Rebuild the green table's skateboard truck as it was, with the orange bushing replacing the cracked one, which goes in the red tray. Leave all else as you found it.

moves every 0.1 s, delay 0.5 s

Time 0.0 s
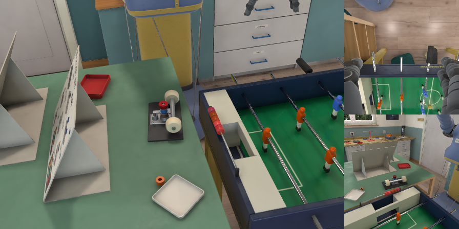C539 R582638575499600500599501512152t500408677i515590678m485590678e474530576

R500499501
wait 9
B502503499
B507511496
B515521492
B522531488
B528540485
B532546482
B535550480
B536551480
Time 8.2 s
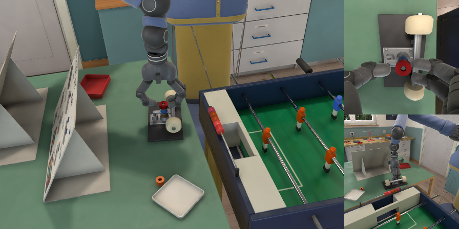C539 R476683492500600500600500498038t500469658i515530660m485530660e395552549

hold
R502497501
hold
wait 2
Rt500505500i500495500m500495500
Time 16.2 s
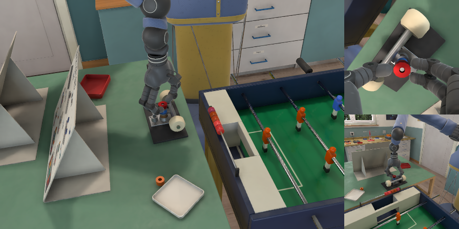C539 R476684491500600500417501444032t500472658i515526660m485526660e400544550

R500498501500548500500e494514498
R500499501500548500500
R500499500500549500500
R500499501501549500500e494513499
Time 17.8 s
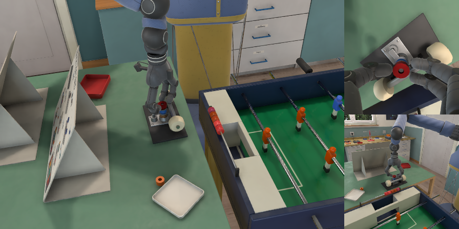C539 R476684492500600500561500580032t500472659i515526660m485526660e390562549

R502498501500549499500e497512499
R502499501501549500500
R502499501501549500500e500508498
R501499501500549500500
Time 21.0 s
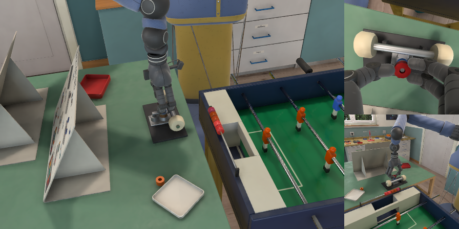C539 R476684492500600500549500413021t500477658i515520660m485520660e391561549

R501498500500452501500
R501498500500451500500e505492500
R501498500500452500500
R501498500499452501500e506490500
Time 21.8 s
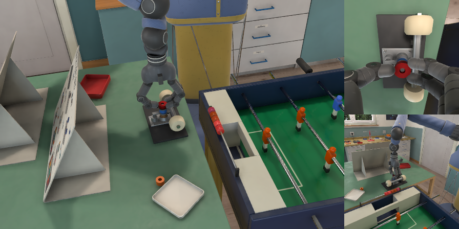C539 R476683491500600500593500536021t500477658i515520660m485520660e394553549

R501498501499451501500
R502499500500452501500
R502498501500451500500e510489500
R502498501500452500500
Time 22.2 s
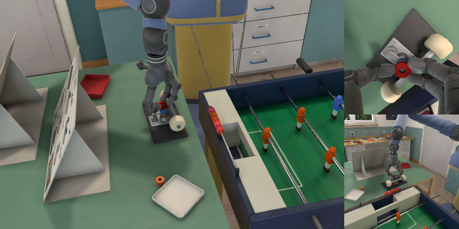C539 R476683491500600500546500589021t500477658i515520660m485520660e397548550

R501499501499452500500
R502498501499451500500e510488500
R502498501499450501500
R502499502500449501500
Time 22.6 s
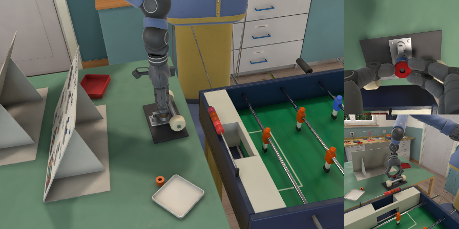C539 R476683491500600500475500597021t500477658i515520660m485520660e401542550

R502499502500450500500e512488501
R501499502500449500500
R501498502499449500500
R501499502500449500500e514487501
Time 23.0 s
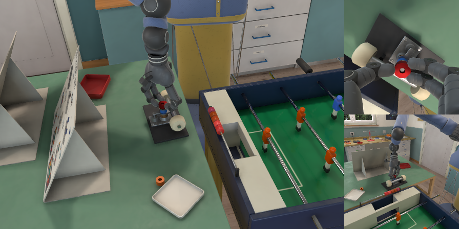C539 R477683491500600500416500555021t500477658i515520660m485520660e406536550

R501499502500449500500
R501498501499452500500
R500499501499462500500e497504499
R500499501500473500500e487514497
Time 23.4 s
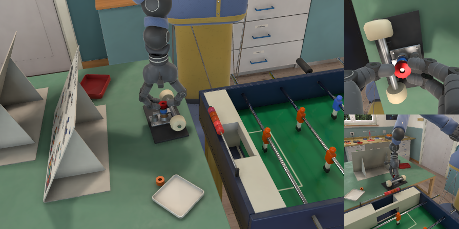C539 R477683491500600500402500482021t500477658i515520660m485520660e412530552

R500498501500487500500
Re496507497
hold
R501499501500500500500
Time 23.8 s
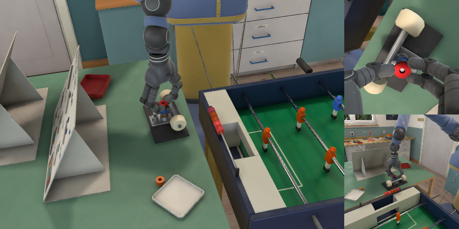C539 R477683492500600500436500423021t500477658i515520660m485520660e416525552

hold
hold
Rt500504499i500496499m500496499e497507498
Rt500501500i500499500m500499500e493511497
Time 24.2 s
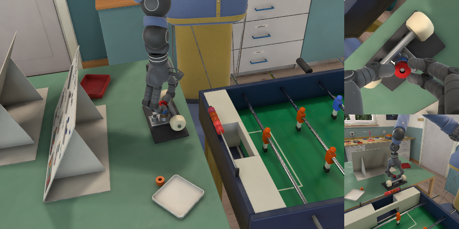C539 R477683492500600500445500416021t500477658i515520660m485520660e413528552

R501499501500501500500t500499500i500501500m500501500e491513497
R501499501t500498500i500502500m500503500e491513497
R501499501500504500500t500497500i500504500m500504500e490514497
R501499501500509500500t500496500i500504500m500504500e490515497
R501499500500520500500t500498500
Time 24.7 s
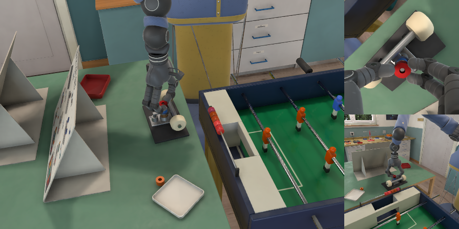C539 R477683492500600500445500416022t500476658i515520660m485520660e411529552

R501498500500531500500i500503500m500502500
R501498501500540500500i500502500
R501498501500546500500
R501499500500548500500e491516497
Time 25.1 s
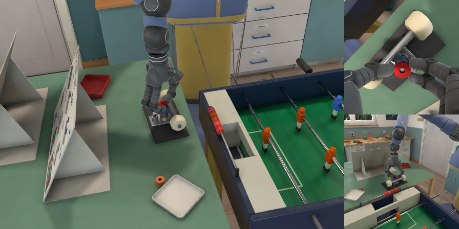C539 R477683492500600500439500420029t500473658i515524660m485524660e407534551

R501499500500549500500
R501498500500549500500
R500499500500548500500e492515497
R500499500500548500500
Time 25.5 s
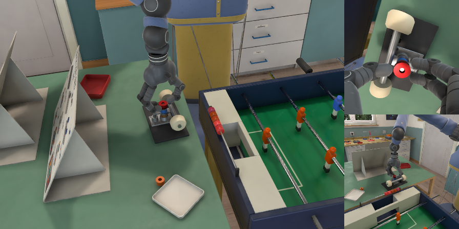C539 R477683492500600500406500466032t500472658i515526660m485526660e402540551

R501498500500548500500
R500499501500548499500e494515498
R500499501500548499500
R500498501500548500500
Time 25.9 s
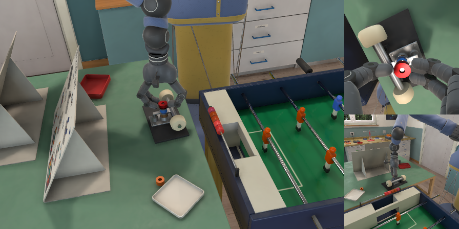C539 R476683491500600500407500537032t500472658i515527660m485526660e399546550

R500499501501548500500e495514498
R500499500500548500500
R500499501500548500500
R500498502500548500500e494513499
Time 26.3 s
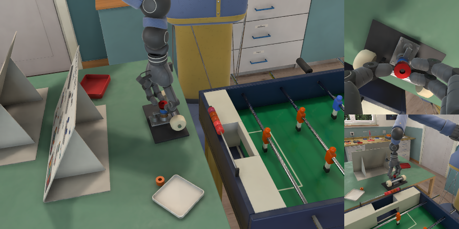C539 R476683491500600500455501590032t500472658i515527660m485526660e395551550

R501498502500548500500
R501499502500548500500e495512499
R501499501500548499500
R500499501500548499500e496512499
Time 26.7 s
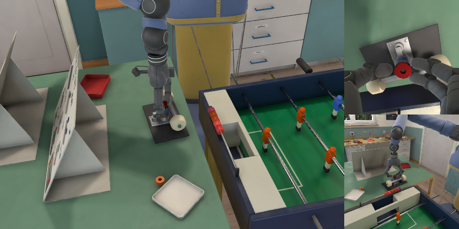C539 R476683491500600500535500594032t500472658i515527660m485526660e393557549

R500499502501548500500
R501498502501548500500
R501499502500548500500e497511499
R501499502500548500500
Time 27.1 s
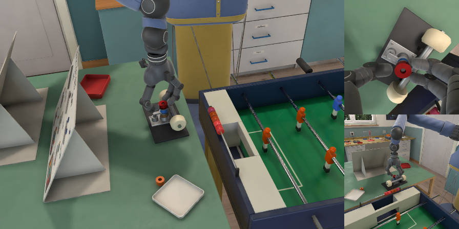C539 R476683491500600499584500554032t500472658i515527660m485526660e390561549

R502498501500548500500
R501499501500548500500e497511499
R502499502500548500500
R502498502500549500500e498510499
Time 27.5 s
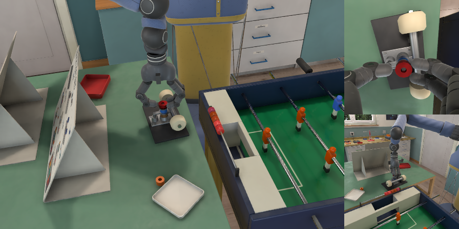C539 R476683492500600500599500485032t500472658i515527660m485526660e389566549

R501499501500549499500
R501499501500544499500e500502500
R501499501500535500500e505486500
R503497501500524500500e506483500
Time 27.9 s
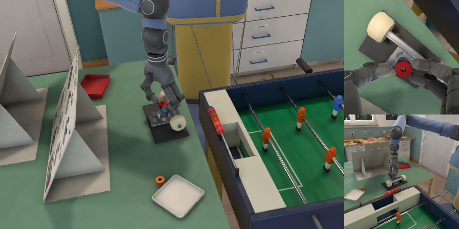C539 R476683492500600500564500423032t500472658i515527660m485526660e388570548

R502498501500511500500
hold
R500499501500500500500
hold
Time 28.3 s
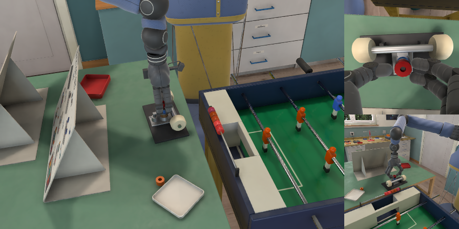C539 R476683492500600500505500400032t500472658i515527660m485526660e388569548

hold
Rt500506500i500495500m500495500e502496500
R502499501e504491500
R503498501499499500500i500495500m500495500e504491500
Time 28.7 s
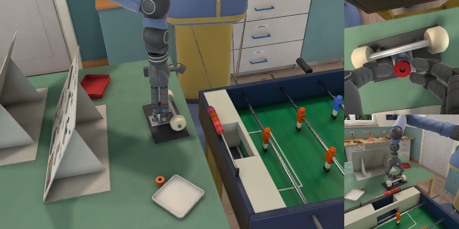C539 R476683492500600500495500400032t500472658i515527660m485526660e389567548

R503498502t500498500i500498500m500495500e504492500
Rt500499499i500498499m500499499e502496500
R501499501500499500500t500502498i500496498m500498498
R500499501t500506497i500495497m500497497
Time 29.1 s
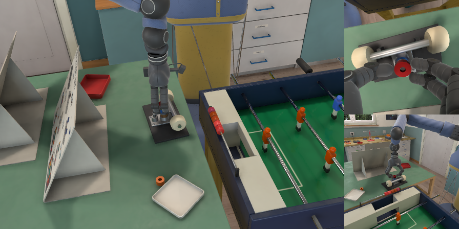C539 R477683492500600500495500400024t500476659i515523660m485522660e390564548

R500498501500496500500t500504498i500497498m500497499
R500498501500487500500t500505499i500496499
R501498501500477500500
R501498501500466501500i500495499m500496499e504492500
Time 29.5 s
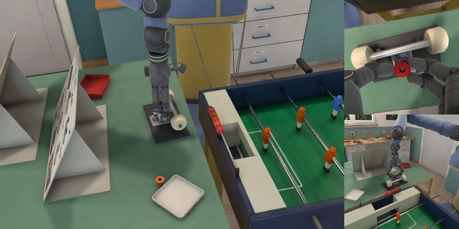C539 R477683492500600500497500400024t500475658i515522660m485521660e391562549

R500498501500457501500t500506498i500494498
R500498501500454500500t500506497i500493497m500495498e504490501
R500498500500455500500
R500498500499456500500e500500500
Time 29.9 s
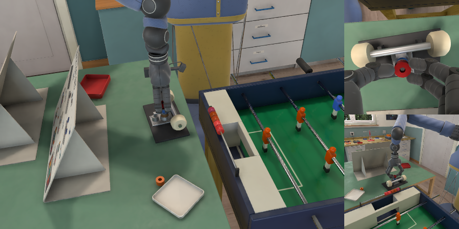C539 R477683492500600500522500402022t500477658i515522660m485520660e391561549

R501498500499454500500m500495498
R501498500500451501500
R501498500500451501500e507490499
R501498500500451501500
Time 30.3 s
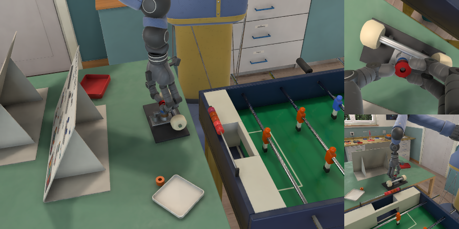C539 R476683492500600500573500431021t500477658i515521660m485520660e393556549

R501498500499451500500e506489501
R501498500499450500500
R501498501500450500500
R501498501500451501500e509488499
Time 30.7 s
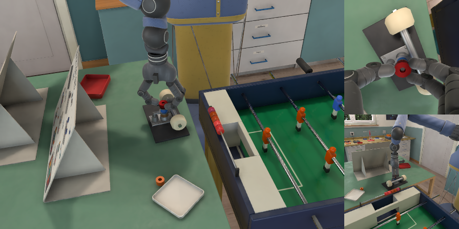C539 R476683492500600500600500496021t500477658i515521660m485520660e394554549

R502498500499451501500
R502498500499451500500e509488500
R502498501500450500500
R502498501500450501500
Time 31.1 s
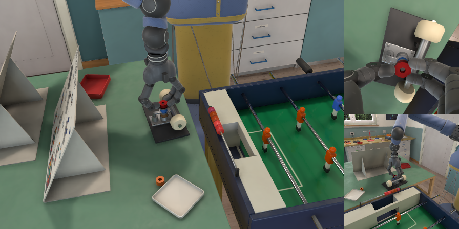C539 R476683492500600500576500565021t500477658i515521660m485520660e397549550

R502498501500451501500e511488500
R502498500499450500500
R502498501499451500500e511487501
R501498501500451500500
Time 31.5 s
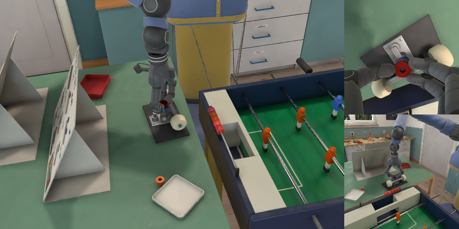C539 R477683491500600500512500599021t500477658i515521660m485520660e401542550

R501498501500450500500
R502499501500450500500e513487500
R502498502499451501500
R502498502499450501500
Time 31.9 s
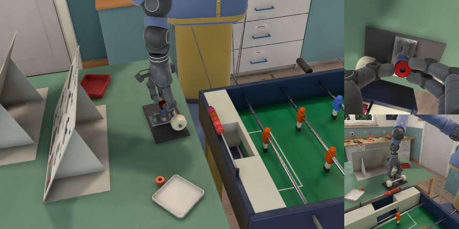C539 R477683491500600500442500582021t500477658i515521660m485520660e406536551

R501499502500450500500e514489501
R501498501500451500500
R501498501500452500500
R500499501500454500500e503499499
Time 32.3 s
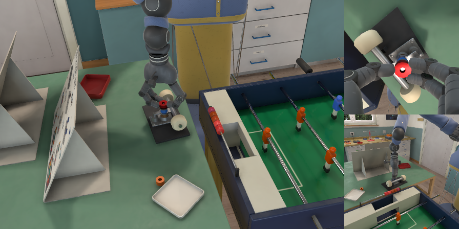C539 R477683492500600500401500511021t500477658i515521660m485520660e412529551

R500499501499460500500e491509498
R500498501499470500500e483516497
R500498501500483500500e487514497
hold
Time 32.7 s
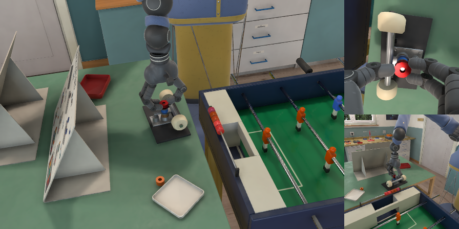C539 R477683492500600500414500449021t500477658i515521660m485520660e418524552

hold
hold
Rt500503499i500497499m500497499e495507498
Rt500501500i500499500m500499500e490511498
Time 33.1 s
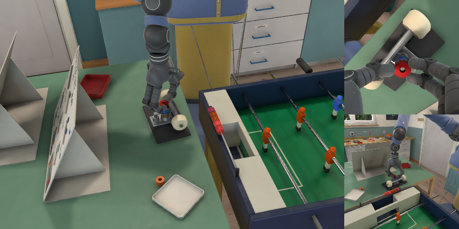C539 R477683492500600500445500417021t500477658i515521660m485520660e413527552

Rt500499500i500501500m500501500e489512498
R501499501500501500500t500497500i500503500m500503500e491512497
R501499501500504501500t500496500i500504500m500504500e491513497
R501499501500509500500e490514497
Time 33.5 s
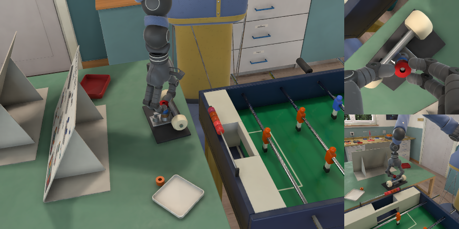C539 R477683492500600500445500416022t500477658i515521660m485520660e413528552

R501499501500520500500m500504500
R501498500500532500500
R501499500500542500500
R501499500500548500500
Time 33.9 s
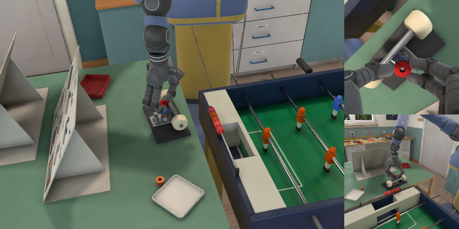C539 R477683492500600500443500418028t500473658i515524660m485523660e409532551

R501498500500549500500
R501499501500548500500e492515498
R501498501500548500500
R501498501500548500500
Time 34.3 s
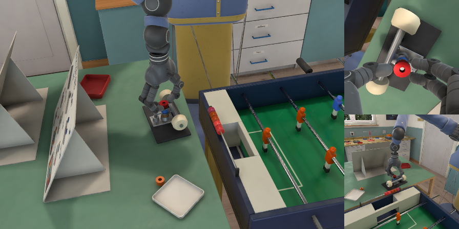C539 R477683492500600500413500450032t500472658i515526660m485526660e404538551

R500499500500548500500e492515497
R500499500500548500500
R500499500500548500500e493514498
R500499501500548500500
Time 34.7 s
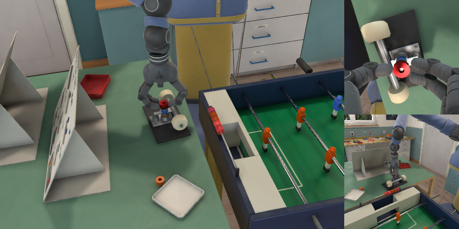C539 R477683492500600500402500521032t500472658i515526660m485526660e400544550

R500498501500548500500
R500499501500548500500e493514499
R500499500500548499500
R501499501500548499500e494513499
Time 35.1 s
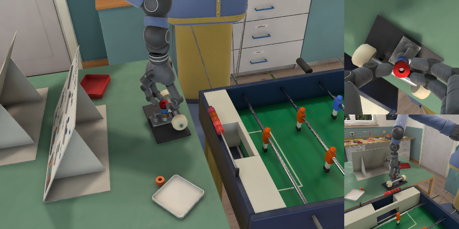C539 R477683491500600500441500581032t500472658i515526660m485526660e397549549

R500499502501548500500
R501498502500549500500
R500499501500548500500e495512499
R500498501500548500500
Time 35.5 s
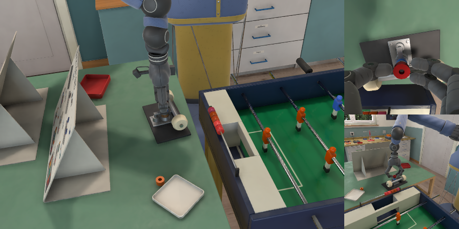C539 R477683491500600500510500600032t500472658i515526660m485526660e393555549

R501498502500548500500
R501499502500549500500e496512499
R500499502500548500500
R501498501500548499500
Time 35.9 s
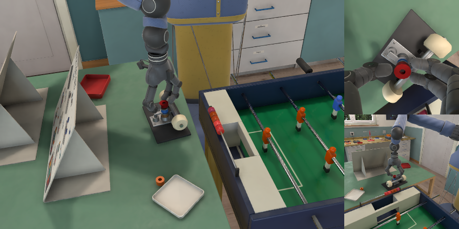C539 R476683492500600500573500568032t500472658i515526660m485526660e391560549

R501499502500548499500e496511500
R501499502501548500500
R502498502501548500500
R502499501500548500500e497511499
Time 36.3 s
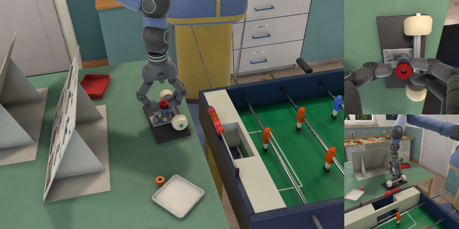C539 R476683492500600500600500502032t500472658i515526660m485527660e390564549

R501499501500548500500
R501498501500549500500e496510500
R502499501500544500500e499501500
R502499501500535500500e503486501
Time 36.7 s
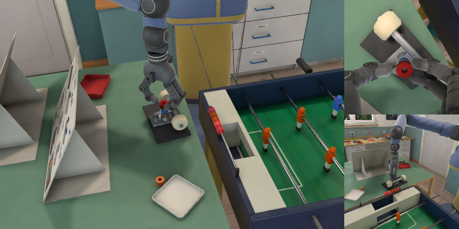C539 R477683492500600500576500435032t500472658i515526660m485527660e388569548

R502498501500522500500e505483501
R501498501500509500500
hold
hold
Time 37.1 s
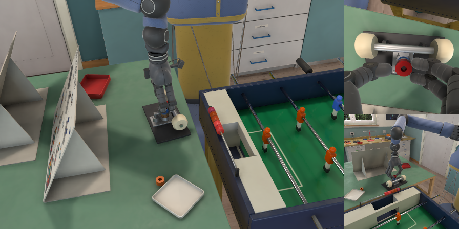C539 R477683492500600500516500401032t500472658i515526660m485527660e388571548

R501498501
Rt500507500i500495500m500495500e501497500
R502498501
R503498501i500499500m500495500e503492500
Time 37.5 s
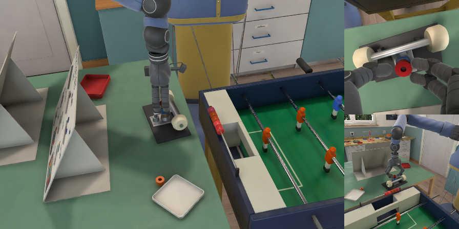C539 R477683492500600500496500400032t500472658i515526660m485527660e389566548

R503499501t500498500m500495500e505489500
Rm500495500e503493500
R502499500500499500500t500500499i500496498m500499499
Rt500505498i500494498m500499498
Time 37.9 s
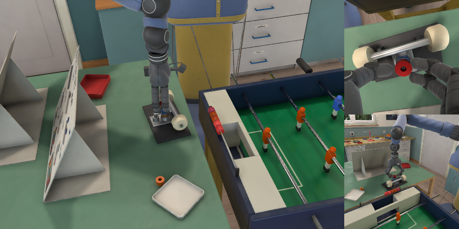C539 R477683492500600500496500400025t500476659i515524661m485523660e390565548

R501499501500498500500t500504499i500496499m500500499
R501498501499492500500
R501498501499482500500t500503498i500497499m500499499
R500498501500471500500t500504498i500496498m500498499e503494500
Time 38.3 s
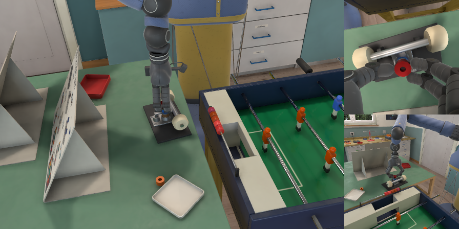C539 R478683492500600500497500400025t500475659i515524660m485520660e392561548

R500498501500460501500
R501498501500454501500t500505498i500495498m500496499e505490500
R501498501500453500500t500506497i500494497m500496498
R500498500500455500500e500500500
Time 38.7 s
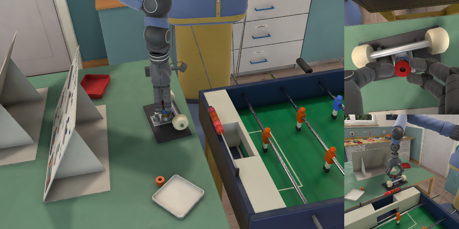C539 R478683492500600500511500401023t500476658i515523660m485521660e391561549

R500498500499454500500t500507497i500493497m500495498
R500498500499452501500
R501498500500451501500i500493498e507489500
R501498500500451501500
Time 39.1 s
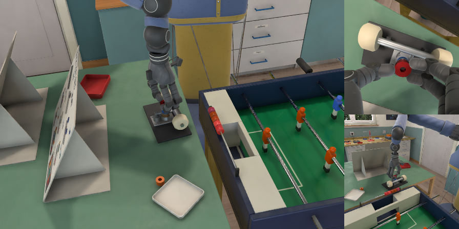C539 R477683492500600500574500433022t500477658i515523660m485520660e393556549

R501498500500451500500e507489500
R501498500500451500500
R501498500499450501500e507489500
R501499501499451501500
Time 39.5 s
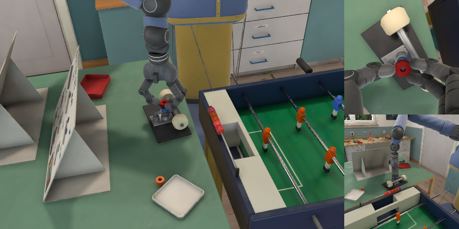C539 R477683492500600500599500489022t500477658i515522660m485520660e395553549

R502499501500451501500e509488500
R501499500500451500500
R502499500500451500500e509488500
R502498500499450501500
